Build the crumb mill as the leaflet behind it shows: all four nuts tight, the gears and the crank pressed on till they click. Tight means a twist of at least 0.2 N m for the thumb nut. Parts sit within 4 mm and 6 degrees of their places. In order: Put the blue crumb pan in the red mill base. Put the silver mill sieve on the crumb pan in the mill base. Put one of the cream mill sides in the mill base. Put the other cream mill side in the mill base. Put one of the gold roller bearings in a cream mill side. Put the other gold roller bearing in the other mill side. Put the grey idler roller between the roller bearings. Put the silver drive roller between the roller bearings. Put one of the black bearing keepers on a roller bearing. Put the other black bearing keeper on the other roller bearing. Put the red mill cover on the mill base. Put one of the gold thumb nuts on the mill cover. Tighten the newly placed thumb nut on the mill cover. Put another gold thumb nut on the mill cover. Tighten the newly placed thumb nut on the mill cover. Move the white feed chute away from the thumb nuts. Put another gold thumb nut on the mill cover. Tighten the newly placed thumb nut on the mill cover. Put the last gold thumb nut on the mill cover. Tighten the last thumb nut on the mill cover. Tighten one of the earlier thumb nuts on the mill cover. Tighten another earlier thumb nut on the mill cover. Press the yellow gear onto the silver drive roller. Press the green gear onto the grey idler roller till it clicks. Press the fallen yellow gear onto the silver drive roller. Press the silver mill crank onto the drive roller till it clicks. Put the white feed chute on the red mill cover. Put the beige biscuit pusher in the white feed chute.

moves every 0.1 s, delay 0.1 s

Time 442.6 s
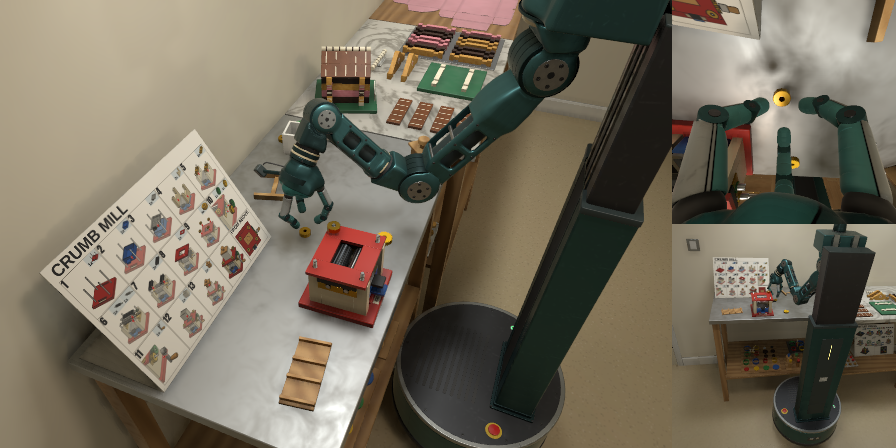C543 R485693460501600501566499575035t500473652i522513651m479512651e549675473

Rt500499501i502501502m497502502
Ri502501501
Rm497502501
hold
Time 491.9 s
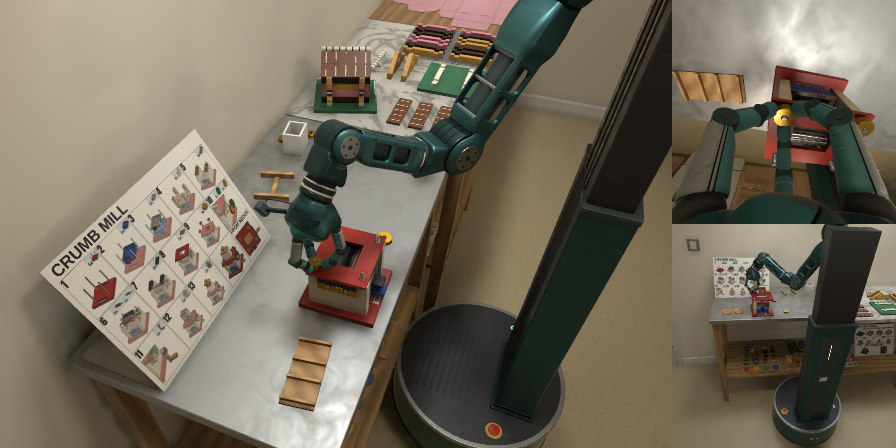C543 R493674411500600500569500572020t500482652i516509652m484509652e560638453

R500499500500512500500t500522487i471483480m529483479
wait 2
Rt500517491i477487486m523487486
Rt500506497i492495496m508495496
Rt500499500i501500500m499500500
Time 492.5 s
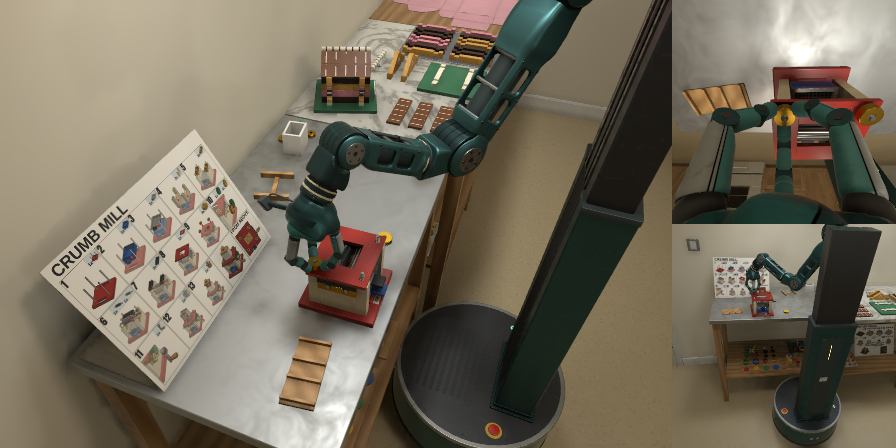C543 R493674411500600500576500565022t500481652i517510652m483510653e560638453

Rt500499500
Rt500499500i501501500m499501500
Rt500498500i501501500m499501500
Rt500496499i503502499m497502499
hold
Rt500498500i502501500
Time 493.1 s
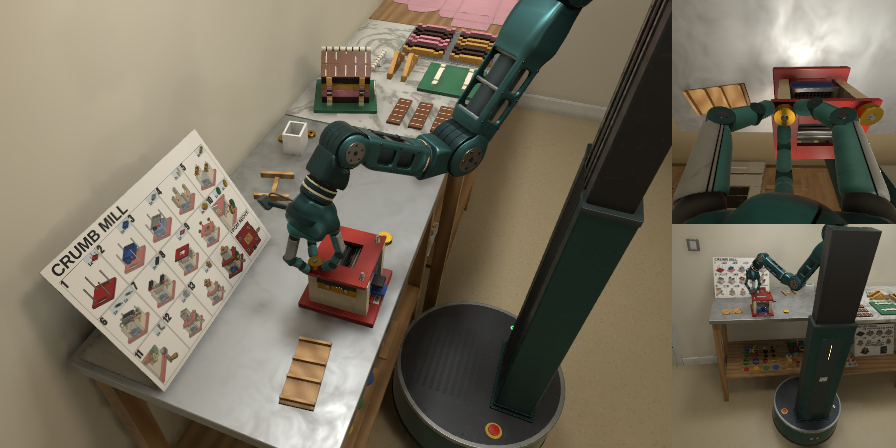C543 R493674411500600500576500565030t500477651i520512652m480512652e560638453

Rt500499501
Rt500499501m499501501
R501500501500499500500t500499501
R501500501500494500500i501500500
R501500501501481500500t500499500
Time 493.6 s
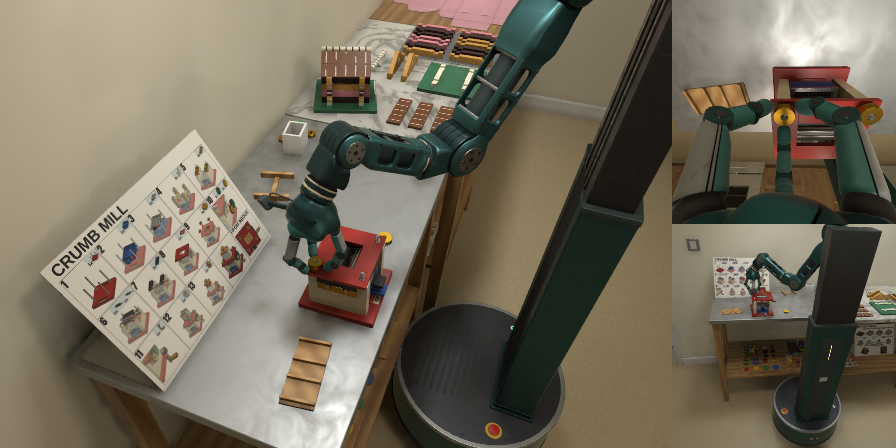C543 R493674411500600500574500568033t500475652i521512652m478513653e560639453

R500500501500468500500
R500500500500461500500
R500500500500458500500
R499500500500457500500
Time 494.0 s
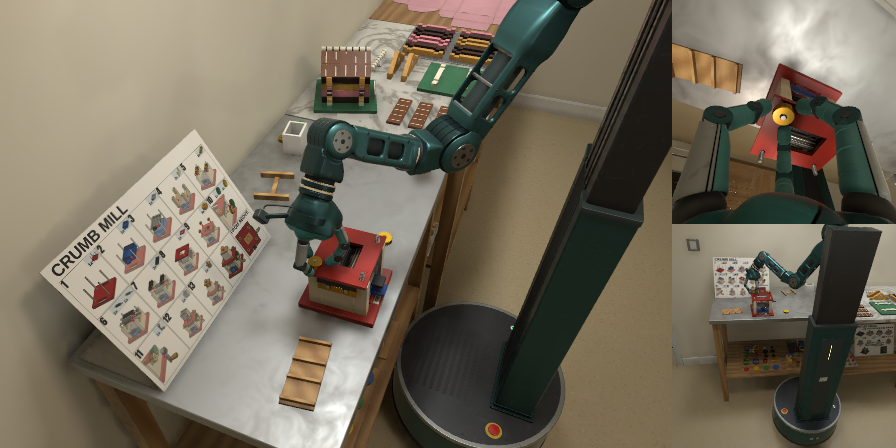C543 R493674411500600501527499596034t500475652i522513652m478513653e555636454

R499499501499460500500
R500499500499475499500
R500499500500491499500
R500500500
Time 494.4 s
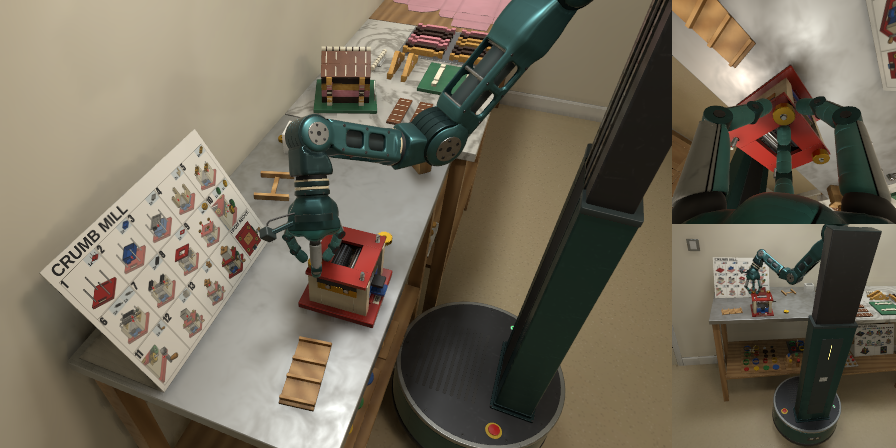C543 R493674411500600500489500599034t500475652i522513652m478513653e550632453

Rt500502500i498499500m503498500
Rt500505500i496498500m505497500
hold
Rt500505500i496498500m505497499
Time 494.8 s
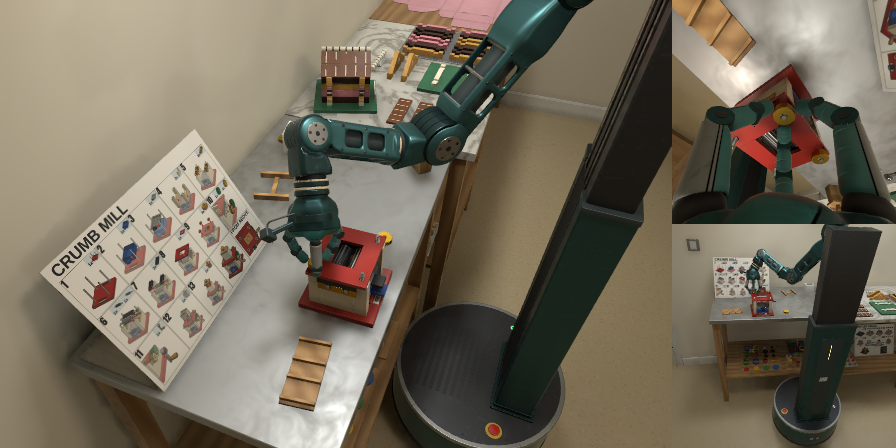C543 R493674411500600500489500599027t500478652i519511652m482510653e550632453

Rt500505500i496498500m505497499
Rt500501500i499500500m501499500
Rt500509496i489493494m512493494
Rt500518490i478487486m523487485
R500500500500502500500t500524486i471483479m530483478
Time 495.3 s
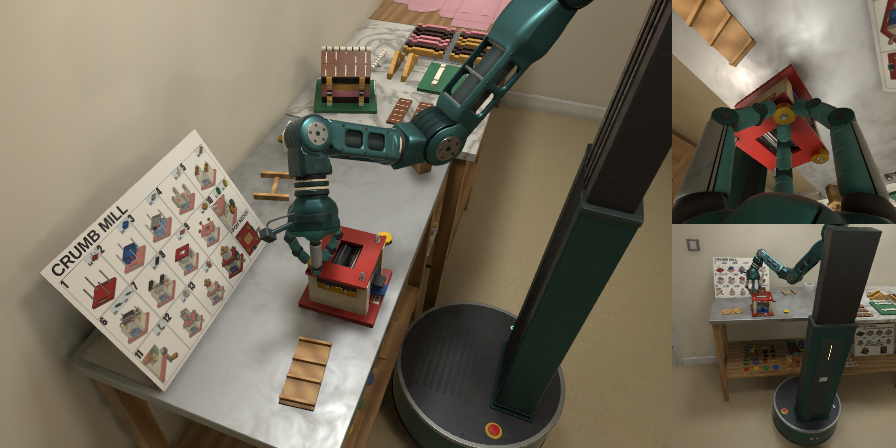C543 R493674411501600500489500599021t500481652i517510652m485509652e550632453

R500499500500510500500m528484479
R500499500500519501500m528484480
R499499500500525501500
R499499501500528500500m527485481
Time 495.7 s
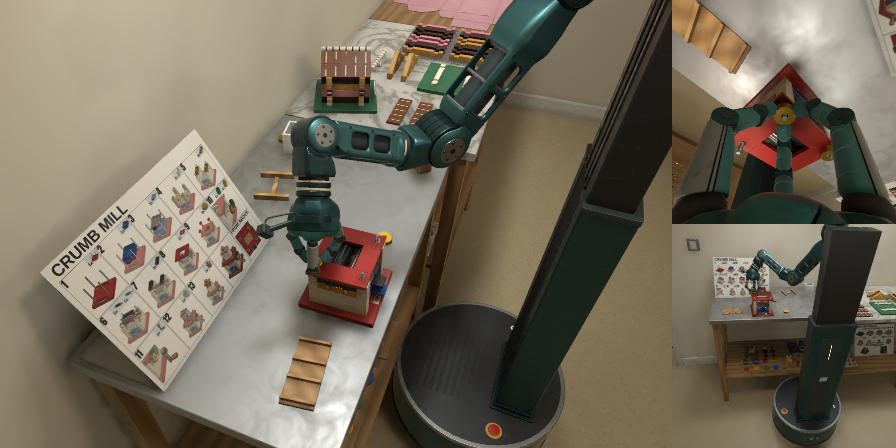C543 R493674411501600500519500598020t500482652i517510651m486508651e553635454

R499499501500529500500
R499499501500529501500
R500499501500528501500
R500499501500528500500
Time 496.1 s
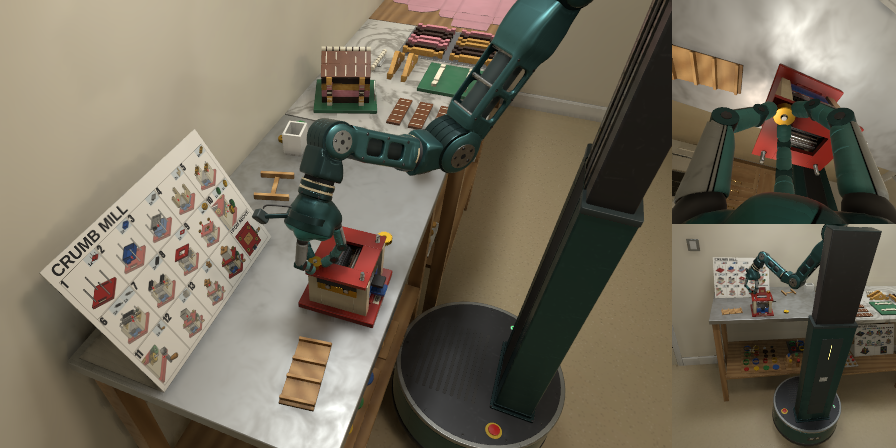C543 R493674411500600500553500585020t500482652i516509651m485508651e558638454

R500499501500526500500
R500499501500521500500
R500499501500513501500
hold
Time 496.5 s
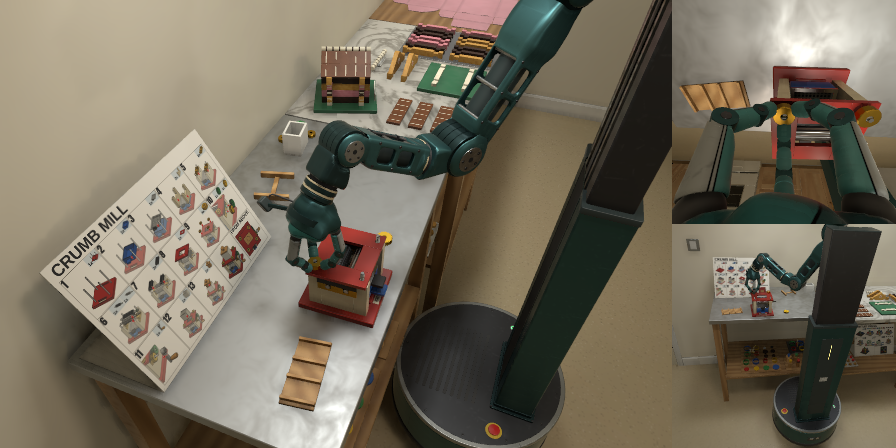C543 R493674411500600499575500566020t500482652i516509651m485508651e561639453

hold
Rt500517491i479487487m521488487
Rt500506497i492495496m508496496
Rt500499500i501500500m499500500
Rt500499500
Rt500499500i502501500m499500500
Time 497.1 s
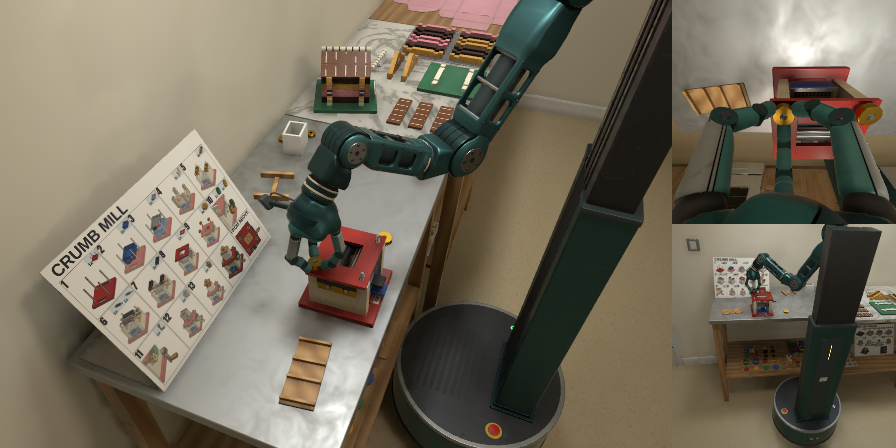C543 R493674411500600500576501565023t500479652i517510651m483510652e561639453

Rt500499500i502501500m499500500
Rt500498499i503502500m498501499
Rt500498499i501501500
hold
Rt500499500i501500500m498501500
Rt500499501i501501501m497501501
R500500500500498499500
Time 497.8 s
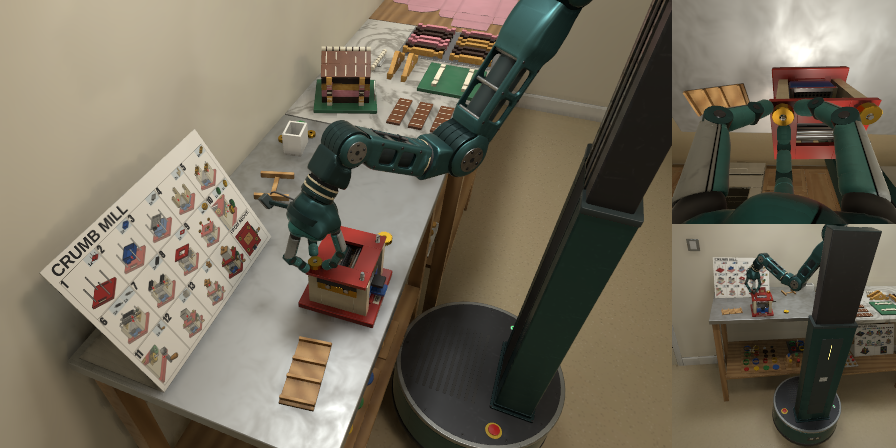C543 R493674411500600500576501565030t500476651i520512651m480511651e561639453

R499500500500494499500t500499501i501501501
R499500501500481500500
R500500501500468500500
R500500500500461500500
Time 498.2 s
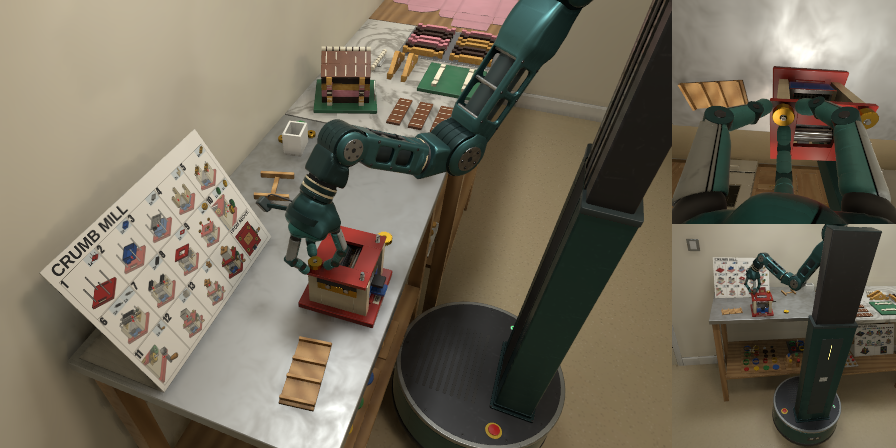C543 R493674411500600500562500579033t500475653i521512653m479512652e558638454

R500500500500458500500i501500500
R500500500500457500500
R499500500500460500500
R499499500499475500500
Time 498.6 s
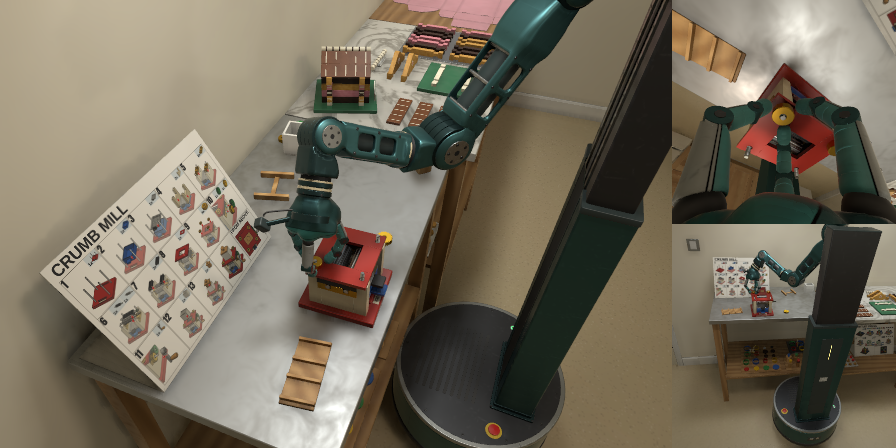C543 R493674411500600500504500600033t500475653i522513653m479512652e551633454

hold
R500500500500499499500
Rt500503500i497498500m502499500
Rt500505500i495497500m504498500
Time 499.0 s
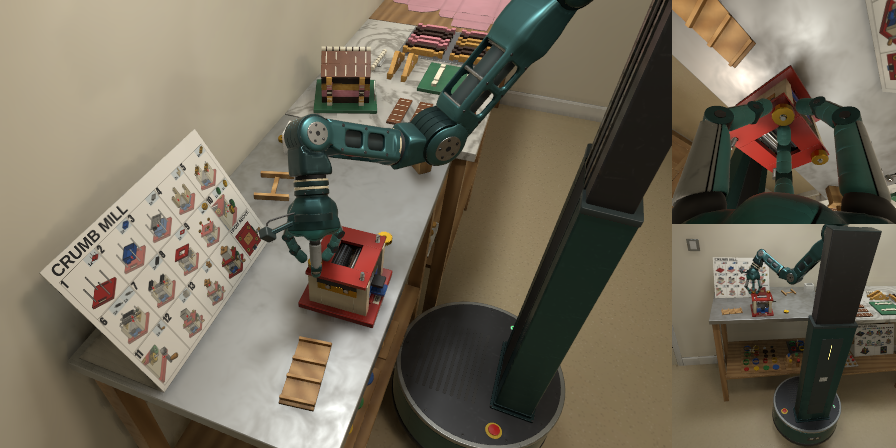C543 R493674411501600500489500599033t500476653i521512653m479512652e550632453

Rt500505500
Rt500505500i495497500m504498500
Rt500500499i495497500m504498500
Rt500502499i498499499m501499499
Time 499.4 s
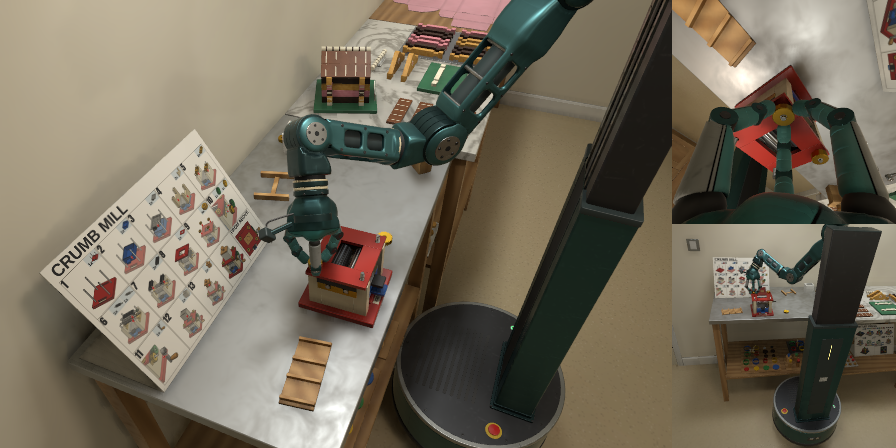C543 R493674411501600500489500599024t500479653i517510654m483510653e550632453

Rt500511495i487493493m512493494
Rt500519491i479488486m520488487
R501500500500501500500t500519491i478487486m521488487
R501499500500510501500t500519491i478487486m521487487
R500499500500519500500t500521489i475486483m523486484
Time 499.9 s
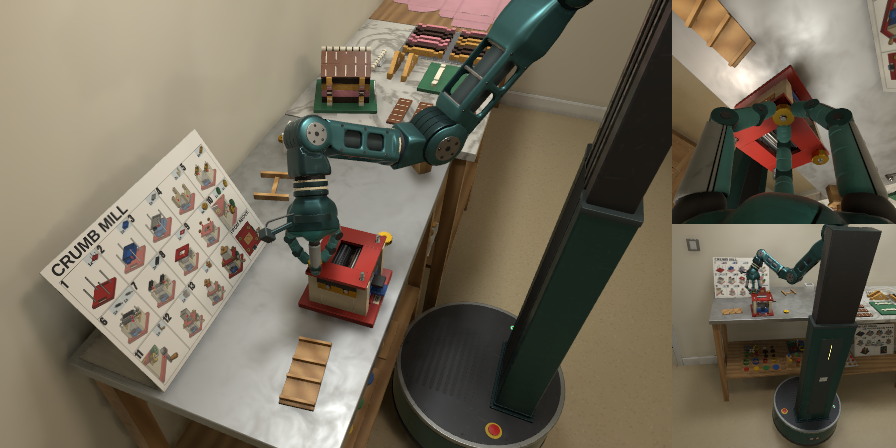C543 R493674411500600500492500600021t500480652i516509652m484509651e551633454

R500499500500525500500t500523487i473484481m526485482
R500499500500528500500t500524487i472484480m527484481
R500499501500528501500m527484481
R501499501500528501500m527484481
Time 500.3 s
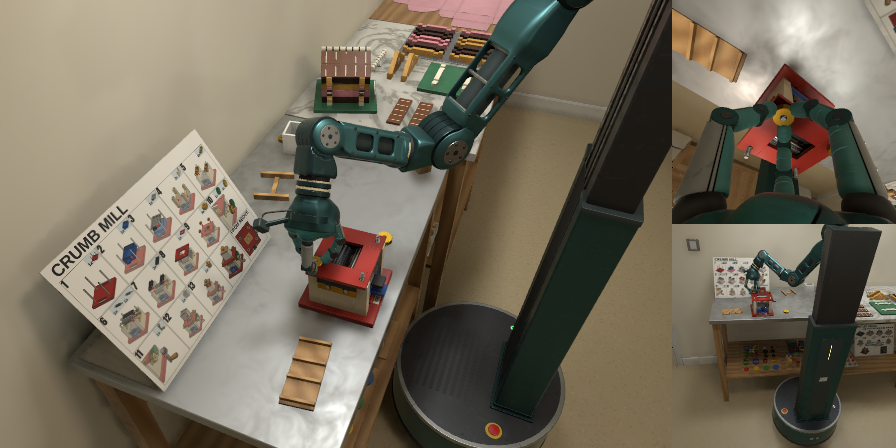C543 R493674411501600500529500596020t500482652i515509652m484509651e556636454

R501499501500529500500
R500499501500529500500
R500499501500527500500
R501499500500522500500
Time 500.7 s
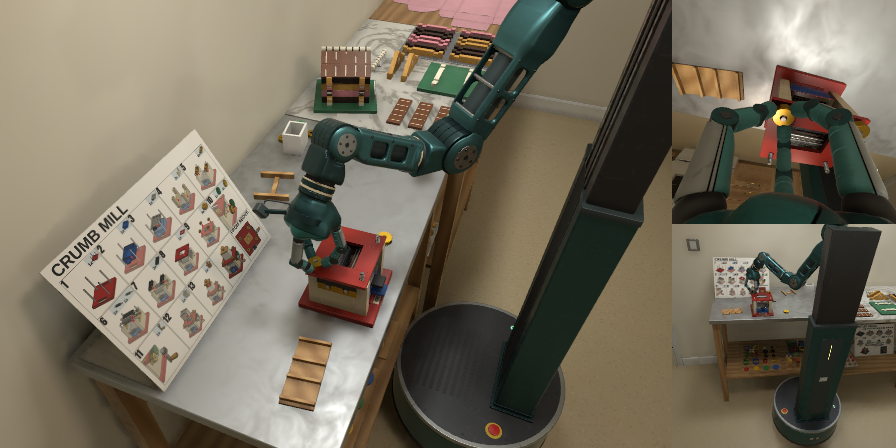C543 R492674411500600500565500576020t500481652i514508651m483510652e560638453

R501499498500513501500i476486482m528483480
Ri476486483m529482480
R500500498500502500500m528482480
R500499499
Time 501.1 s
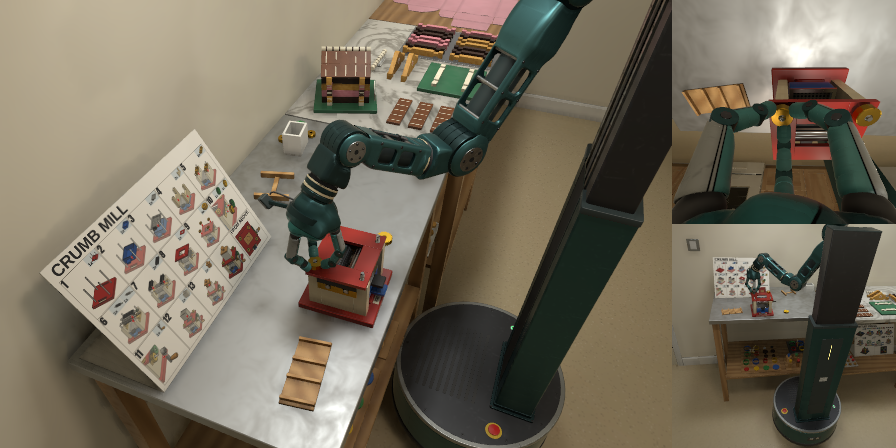C543 R493674411500600499576501565020t500481652i514508651m484509652e561639453

Ri475485482m528482480
Rm528482480
Rt500519490i480488487m522486486
Rt500506497i493496496m508495496
Rt500499500i500500501m499500500
Rt500499500i501500500
Rt500498500i501500500m499501500
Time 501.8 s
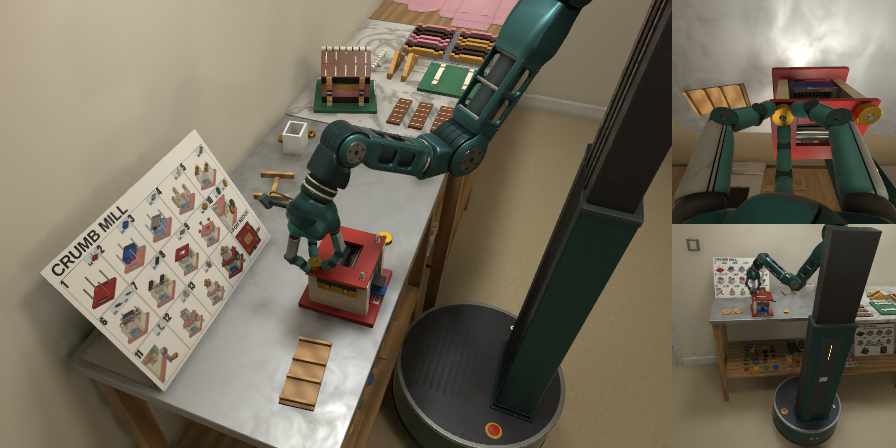C543 R493674411500600499576500565025t500478652i517510652m481511652e561639453

Rt500498500i501501499m499501500
Rt500497500i502501499m497502500
Ri502501499
Rm499501500
Ri502501501
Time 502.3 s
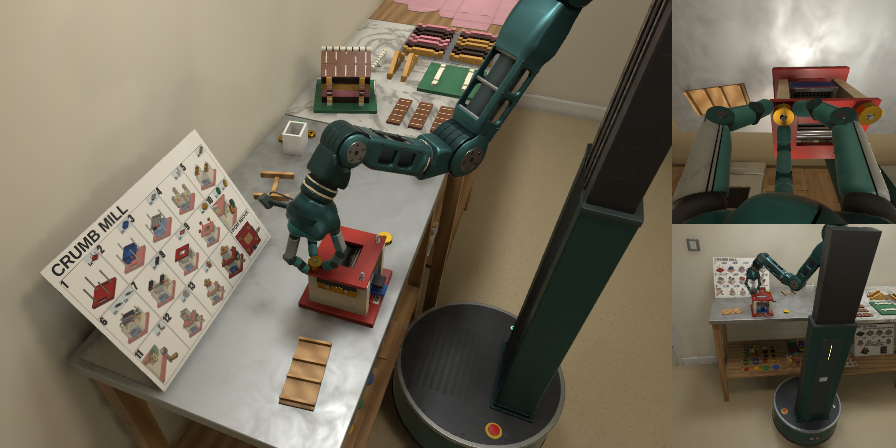C543 R493674411500600499576500564030t500476652i519511651m479512652e561639453

Rt500499500i503501501m499500500
R500501500501498500500
R501501499501494500500
R501500499500481500500i501501500
R500500501500468499500
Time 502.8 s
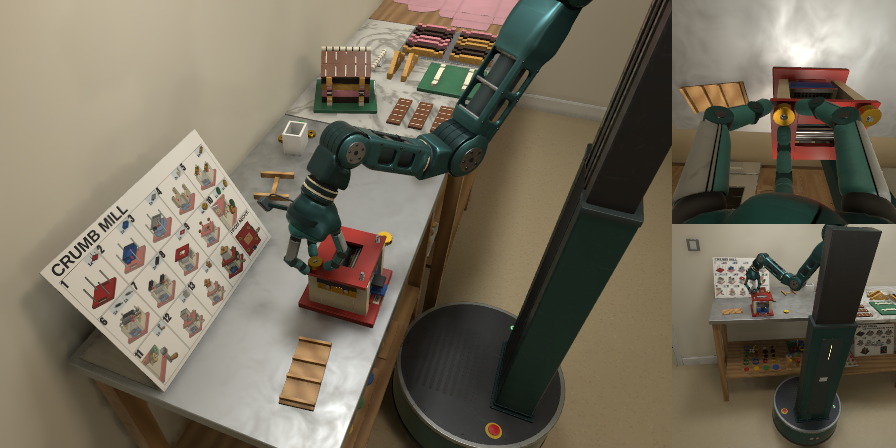C543 R493674411500600500562500578033t500475652i521512652m478512652e560638453

R499500501500461499500
R499499500500458500500
R499499500499457500500
R500500500499460500500
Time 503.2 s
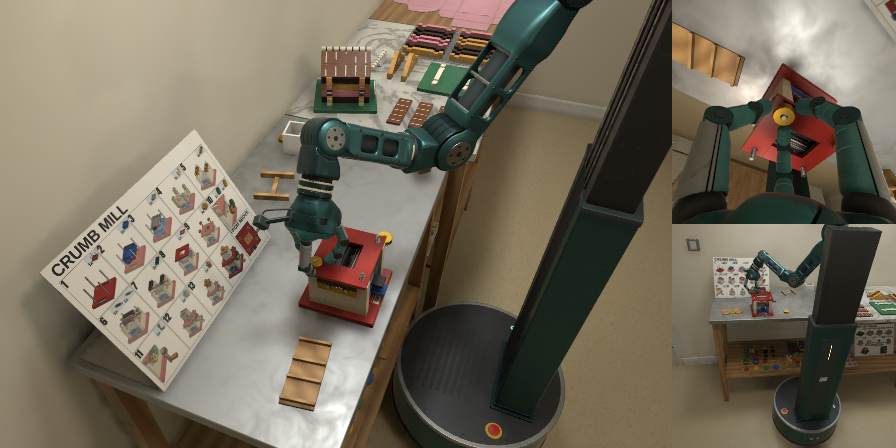C543 R493674411500600500512500599033t500475652i522512652m478512652e553635454

R500500500499475500500
R500499500500491500500
hold
R500500500t500503500i498499500m502499500
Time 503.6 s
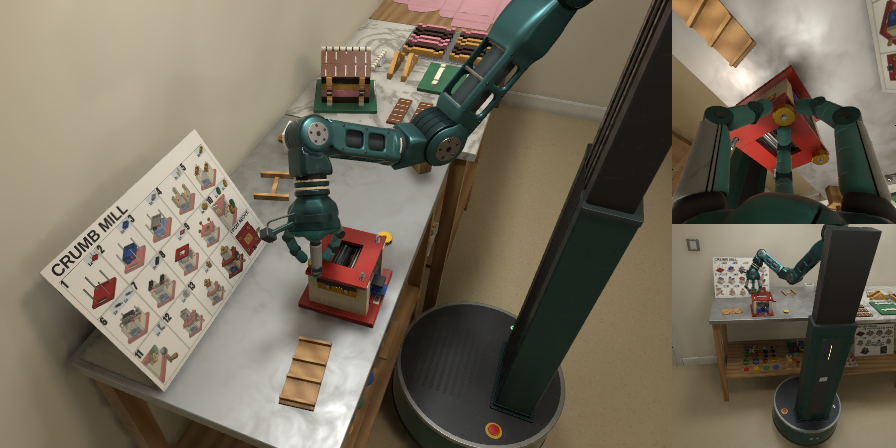C543 R493674411500600500489500599033t500475652i522512652m478512652e550633453

Rt500505500i497498500m504498500
Rt500505500
Rt500505500i496498500m504498500
Rt500505500i496498500m504498500
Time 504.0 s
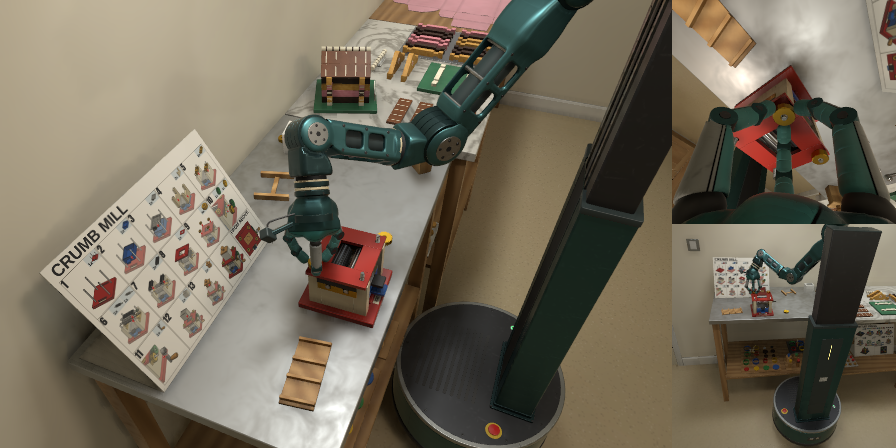C543 R493674411500600500489500599025t500480653i518511652m482510652e550632453

Rt500499500m504498500
Rt500505497i495497497m506497497
Rt500515492i483490490m517490490
Rt500524487i474485482m526485481
Rt500525487i472484481m528484480
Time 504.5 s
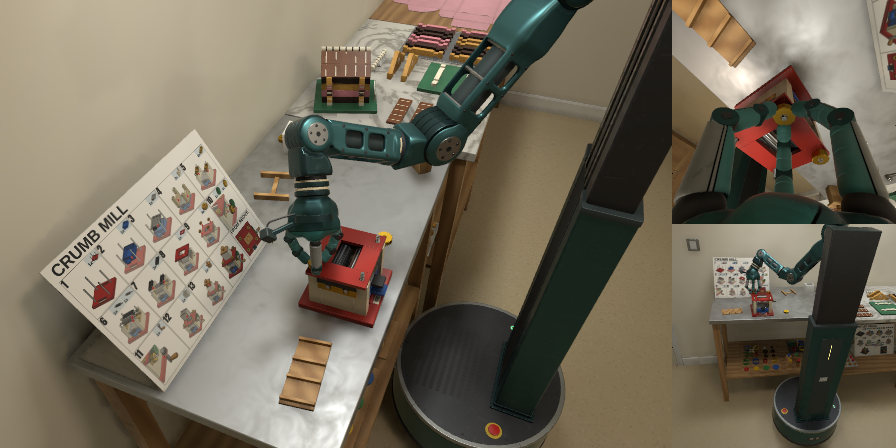C543 R493674411500600500489500599020t500482652i516509651m484509651e550632453

R500499500500502500500t500523487
R500499501500510500500
R500499501500519500500
R500499501500525500500
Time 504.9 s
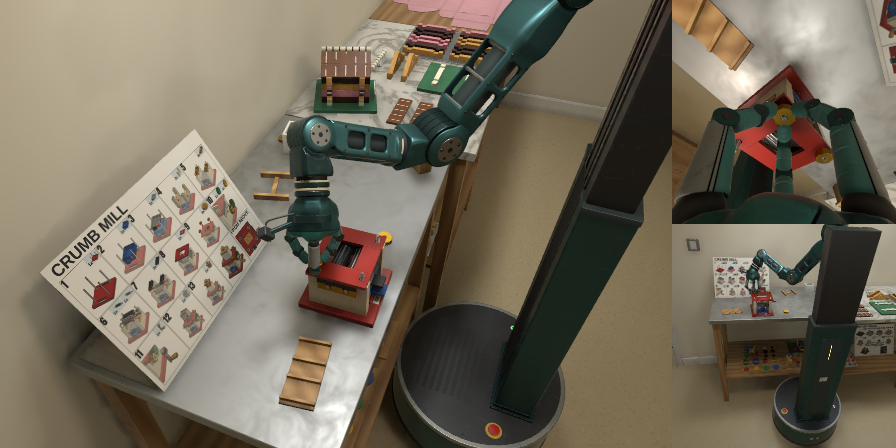C543 R493674411500600500508500600020t500482652i516510651m484509651e552634454

R500499501500528500500
R500499501500529500500
R500499502500530500500t500522488i471483480
R500500502500529501500
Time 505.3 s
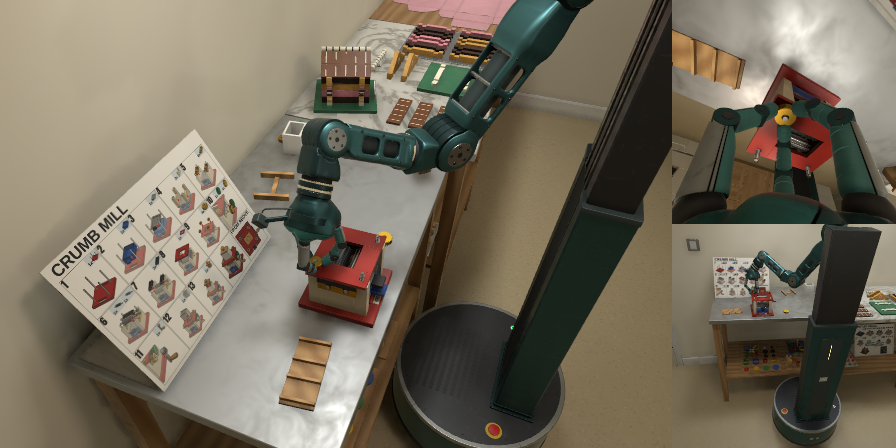C543 R493674410501600500544500590020t500483651i517510652m485509651e557637454

R500500501500529501500
R501500501500526500500
R501500502501522500500
R501500502501514500500
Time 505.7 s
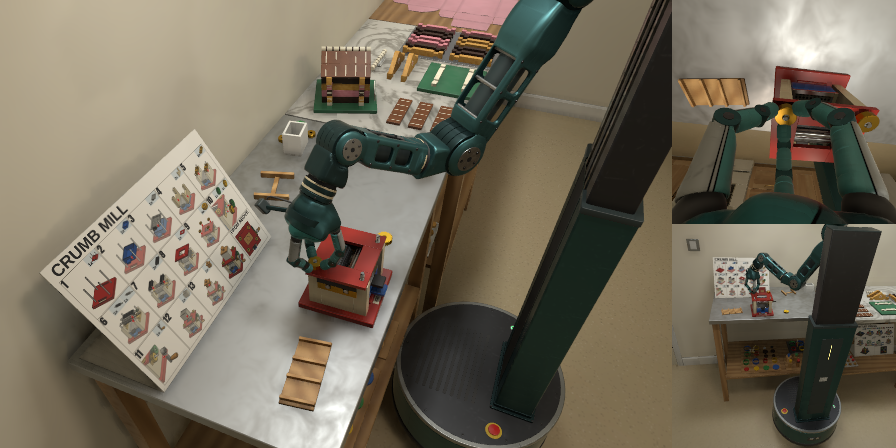C543 R493674410500600500573500568020t500483652i517510652m484509651e560638453

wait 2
Rt500517491i478487486m521488487
Rt500506497i492495496m508496496
Rt500499500i501500500m499500500
Rt500499500
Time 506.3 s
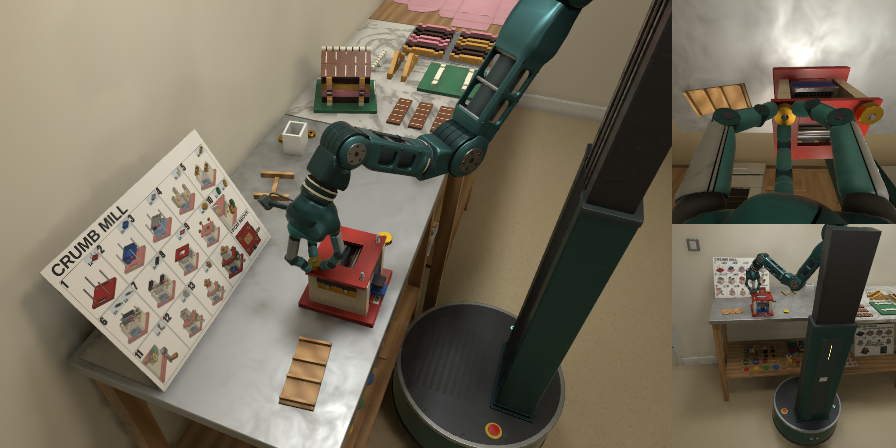C543 R493674410500600500576500565021t500482652i517510652m484509652e561639453

Rt500499500i502501500m499501500
Rt500499500i502501500m498501500
Rt500497499i503502500m497502500
Ri502501500
hold
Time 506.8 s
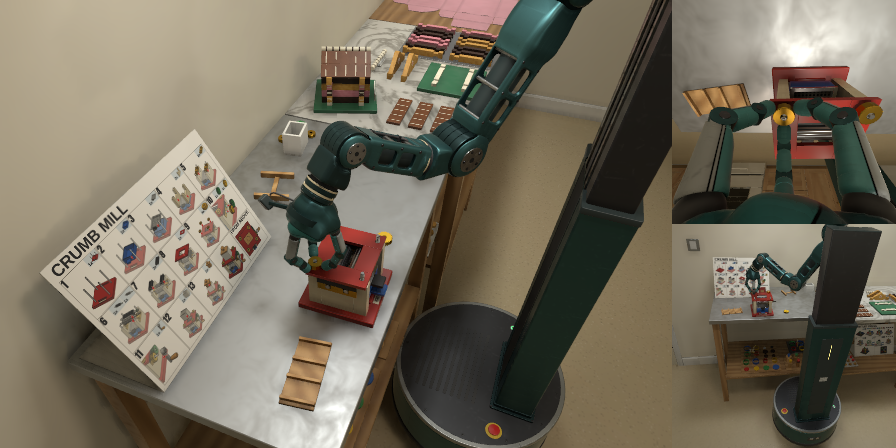C543 R493674411500600500577500564029t500478652i520512652m481511652e561639453

Rt500498500
Rt500498501i501501500m499501500
R500499500500498500500
R501500501500494500500
R501500501500481500500
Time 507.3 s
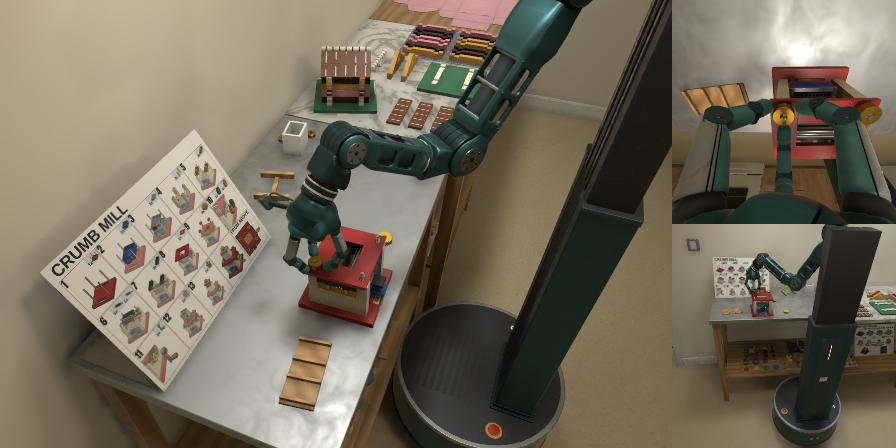C543 R493674411500600500574500567033t500475652i522512652m479512652e560639453

R500500501500468500500
R499499500500461500500
R499500500500458499500
R500500500500457499500
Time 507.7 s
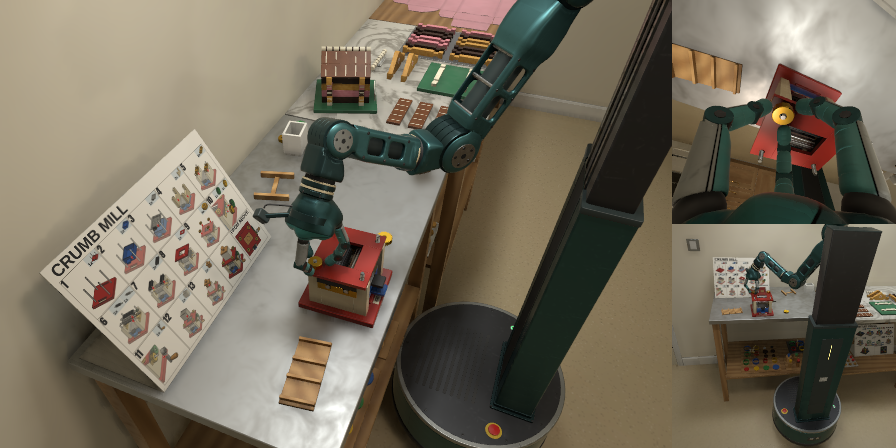C543 R493674411500600501528499596033t500475652i522513652m479512652e555636454

R500500500499460500500
R500500500499475500500
hold
hold
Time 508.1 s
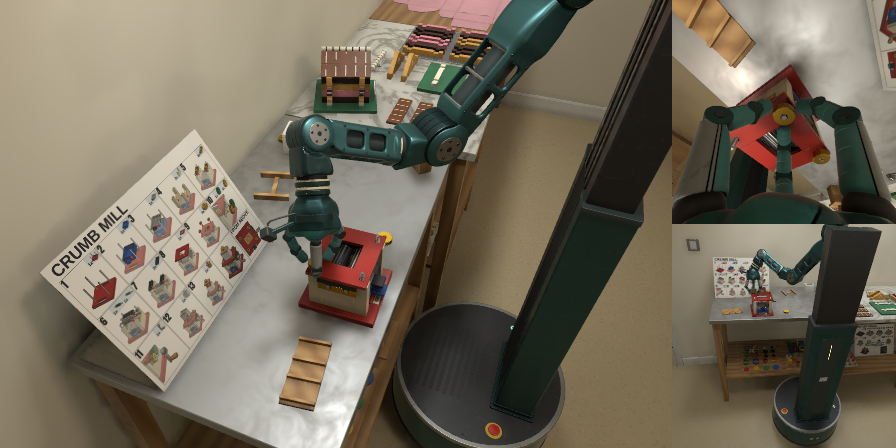C543 R493674411500600500489500599033t500475652i522513652m479512652e550633453

R500499500500500500500t500503500i498499500m501499500
Rt500505500i496498500m503498500
Rt500505500
Rt500505500i496498500m503498500
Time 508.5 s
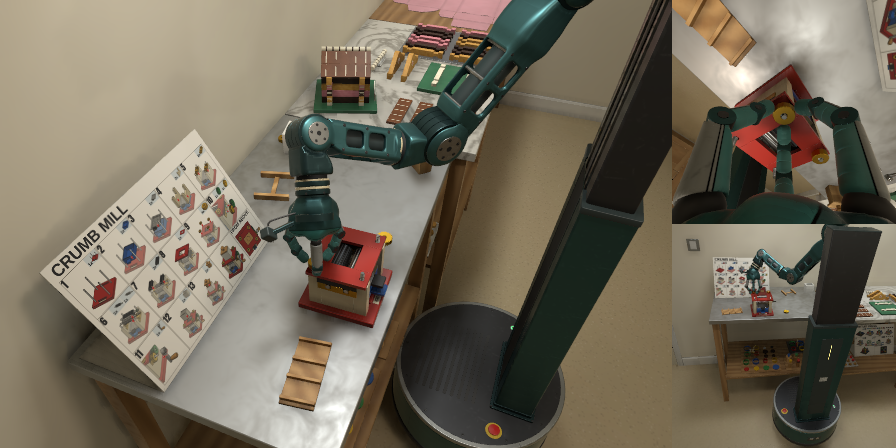C543 R493674411500600500489500599027t500479653i519511652m481511652e550633453

Rt500501500i496498500m503498500
Ri501500500m503498501
Rt500499500m503498501
Rm504498500
Rt500507498i492495497m506496497
Rt500515494i482490492m515491491
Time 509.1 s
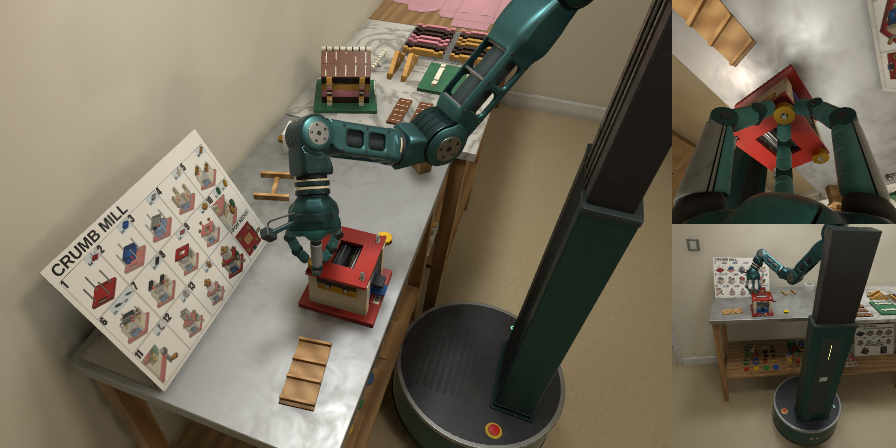C543 R493674411500600500489500599024t500479653i519511652m484509653e550633453

R499500500500502500500t500517492i480488489m518490488
R500500500500510500500t500518490i479487487m520488486
R500500500500519500500t500518491m520488487
R500500501500525500500t500519490i476486485m522487485
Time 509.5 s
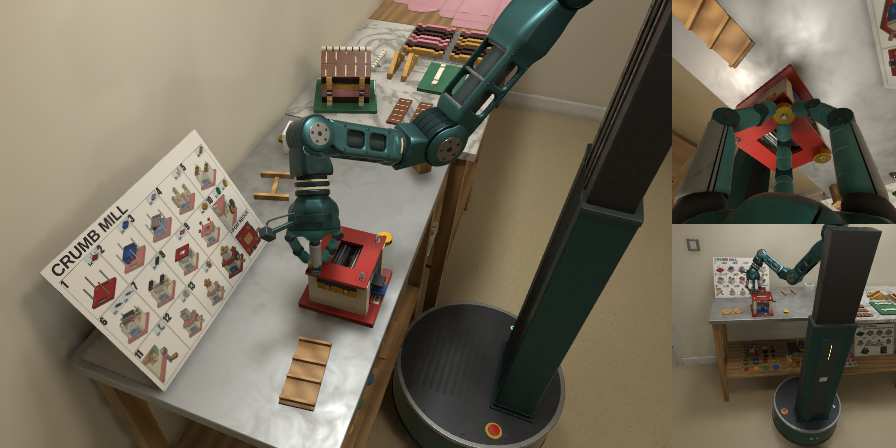C543 R493674411500600500499500600020t500482652i517510652m485508652e552634454

R500500501500528500500t500522488i474485482m525485482
R499500500500529500500t500524486i471483480m527484480
R498500501500529501500m524485482
R498500502500529501500i470482479m523486483
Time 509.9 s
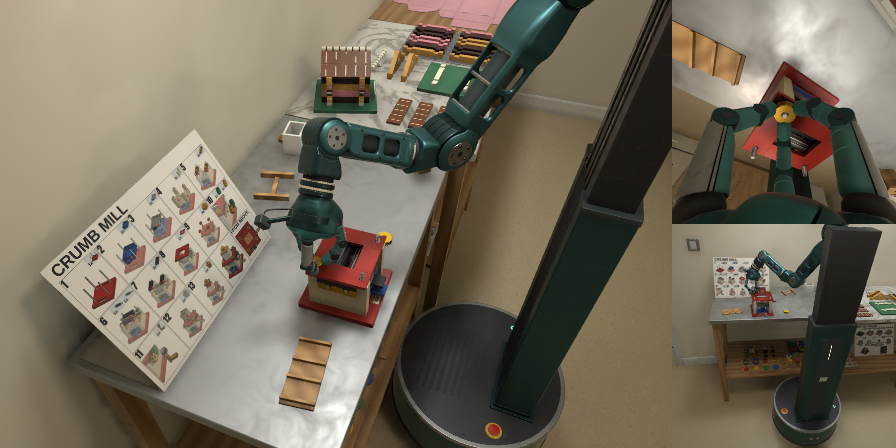C543 R494674410501600500538500592019t500481652i518510652m487507651e557637454

R499500501500529500500i470482479m525485482
R499500501501526500500
R498499501501522501500
R497500502500514501500i471482479m523486483
